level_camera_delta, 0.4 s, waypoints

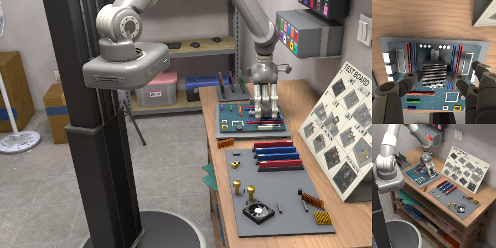R 260 643 1385, 0 100 0, -6 0 -100, 49, tips 0 -38 175, 30 94 176, 0 35 178, -30 95 176. Base. Camera 717, -3 46 89, 100 7 0

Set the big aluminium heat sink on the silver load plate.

R499501500500499500501t500498500i500500500m500501500r500500500 B500500500
